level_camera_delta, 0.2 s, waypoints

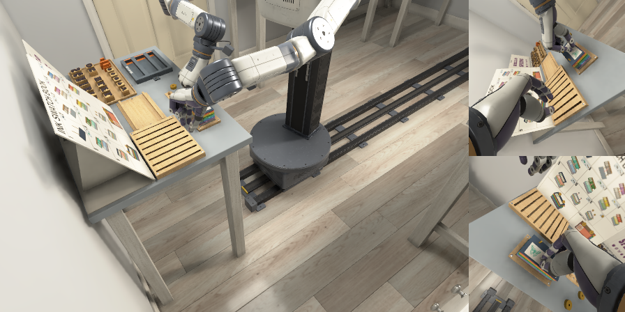R -151 597 834, 8 99 7, -76 10 -64, 0, tips 15 36 124, 16 52 126, 7 44 63, -10 43 57, -22 42 51. L -154 529 629, -31 95 -8, 53 11 -84, 13, tips 15 -33 125, 24 -60 125, 7 -61 126, -10 -40 66, -21 -39 60. Base. Camera 1467, -5 72 69, 100 6 0

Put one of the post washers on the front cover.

R500500500500500500527t500482499i498526499m500500506r501497504l500499504 L500500500500500500501t500500500r500500500l500500500 B500500500
